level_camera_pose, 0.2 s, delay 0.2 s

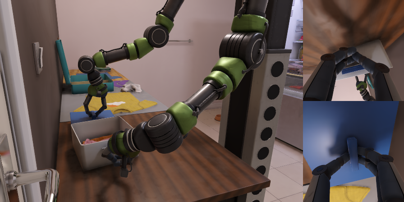R -273 356 996, -22 97 -9, -90 -24 -35, 11, tips 0 -14 144, 12 14 146, -12 14 146. L -106 368 607, -32 74 59, -95 -27 -17, 0, tips 0 5 144, 12 -3 146, -12 -2 146. Base. Camera 425, 0 28 96, 100 -1 0
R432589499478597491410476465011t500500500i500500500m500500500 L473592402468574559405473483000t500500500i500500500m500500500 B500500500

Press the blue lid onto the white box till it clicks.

R435570492462591483416458466000t500526487i500479490m500479490 L474592402468574559405473483000t500500501i500501500m500501500
